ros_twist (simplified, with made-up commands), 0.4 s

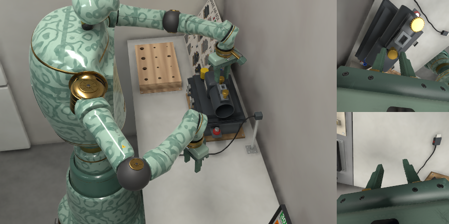R 387 -309 181, 1 -1 -100, -55 84 -1, 46. L 536 31 276, 0 0 -100, -90 -44 0, 32. Base. Camera 245 -1229 1397, 5 70 -72, 100 -7 -1

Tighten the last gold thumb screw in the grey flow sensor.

right_twist: {linear: {x: 0.000, y: 0.000, z: 0.000}, angular: {x: 0.00, y: 0.00, z: 0.00}}
right_gripper: {position: 0.046}
left_twist: {linear: {x: 0.001, y: 0.001, z: -0.002}, angular: {x: 0.01, y: 0.01, z: 0.08}}
left_gripper: {position: 0.032}
cmd_vel: {linear: {x: 0.000, y: 0.000}, angular: {z: 0.000}}
